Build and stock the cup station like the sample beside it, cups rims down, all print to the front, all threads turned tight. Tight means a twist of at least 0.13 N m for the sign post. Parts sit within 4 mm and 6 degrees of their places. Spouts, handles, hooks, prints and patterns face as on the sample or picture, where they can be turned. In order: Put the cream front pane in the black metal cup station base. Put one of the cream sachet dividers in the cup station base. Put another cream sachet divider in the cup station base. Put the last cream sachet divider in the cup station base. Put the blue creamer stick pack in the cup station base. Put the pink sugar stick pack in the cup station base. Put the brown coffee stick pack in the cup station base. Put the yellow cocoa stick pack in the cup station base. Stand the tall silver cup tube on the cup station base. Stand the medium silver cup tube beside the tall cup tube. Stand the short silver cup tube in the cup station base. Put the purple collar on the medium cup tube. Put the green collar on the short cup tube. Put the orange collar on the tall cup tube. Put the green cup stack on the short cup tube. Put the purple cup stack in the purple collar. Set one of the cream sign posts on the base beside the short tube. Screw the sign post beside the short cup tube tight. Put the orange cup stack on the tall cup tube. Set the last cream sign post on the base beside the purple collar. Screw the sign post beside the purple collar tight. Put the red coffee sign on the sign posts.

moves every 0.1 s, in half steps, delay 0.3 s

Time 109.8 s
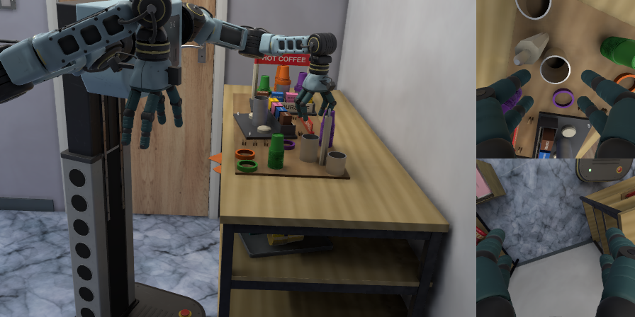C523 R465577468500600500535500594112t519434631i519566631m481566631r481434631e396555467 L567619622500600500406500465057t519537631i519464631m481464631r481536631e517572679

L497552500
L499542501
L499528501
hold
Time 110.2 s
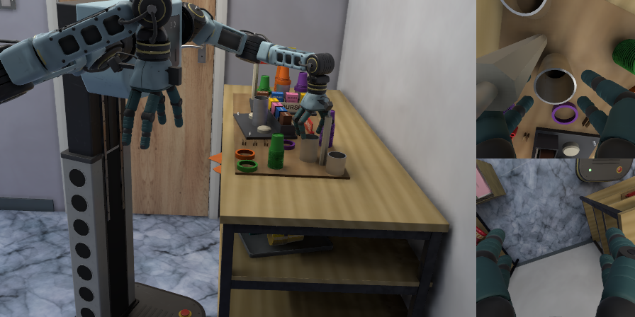C523 R465577468500600500535500594112t519434631i519566631m481566631r481434631e396555467 L567631622500600500406500465057t519537631i519464631m481464631r481536631e515575679

hold
hold
hold
Lt500495500i500505500m500505500r500495500
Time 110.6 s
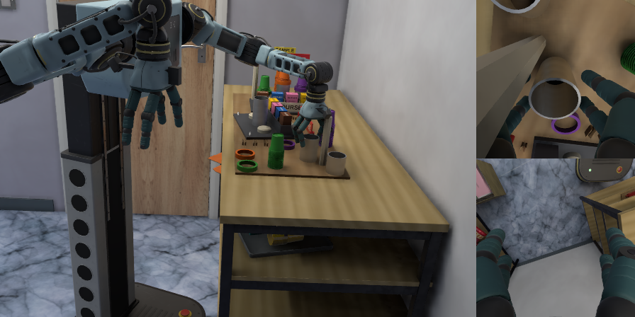C523 R465577468500600500535500594112t519434631i519566631m481566631r481434631e396555467 L567635622500600500406500465057t519537631i519464631m481464631r481536631e515576678

hold
Lt500495500i500505500m500505500r500495500
Lt500495500i500505500m500505500r500495500
Lt500495500i500505500m500500501r500495500
Lt500496500i500505500m500499500r500501500
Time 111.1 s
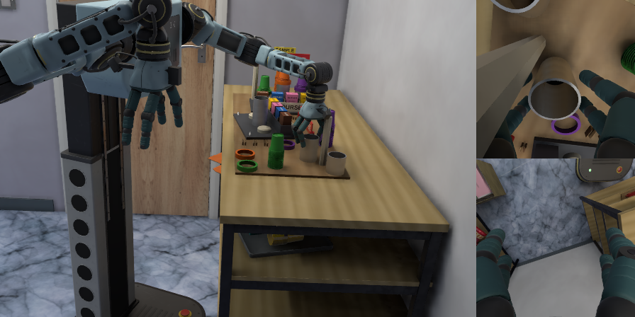C523 R465577468500600500535500594112t519434631i519566631m481566631r481434631e396555467 L567635622500600500406500465048t519532631i519468631m481467631r481532631e515576678

Lt500496500i500505500m500499500r500501500
Lt500499501i500499500
Lt500497500i500505499m500507499r500493499
Lt500494499i500511498m500513498r500487498
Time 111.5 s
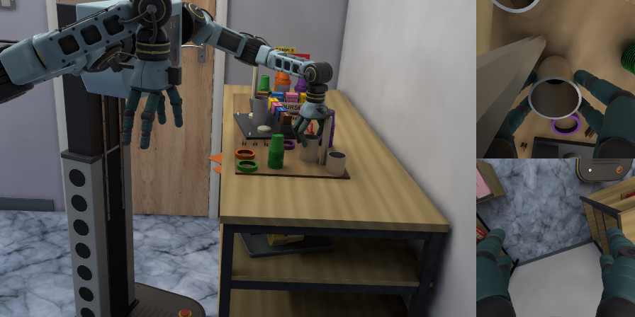C523 R465577468500600500535500594112t519434631i519566631m481566631r481434631e396555467 L567635622500600500406500465041t519528631i519471631m481467631r481531631e515576678

Lt500491498i500517496m500517497r500483497
Lt500491497i500515496m500515497r500485497
Lt500495498i500510497m500509498r500490498
Li500509498
hold
